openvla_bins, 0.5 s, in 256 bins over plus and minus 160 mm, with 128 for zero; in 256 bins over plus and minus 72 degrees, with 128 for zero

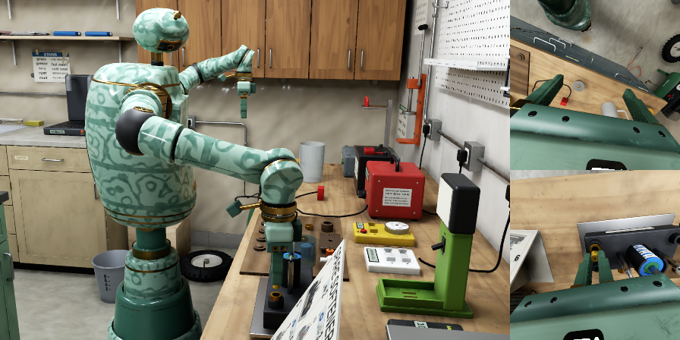R 42 207 933, -1 97 24, -3 -24 97, 12. L -44 -219 1831, -1 97 24, -4 -24 97, 110. Base. Camera 542, 1 -97 -24

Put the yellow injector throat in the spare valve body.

128 146 133 128 128 128 19 128 128 128 128 128 128 255 128 128 128
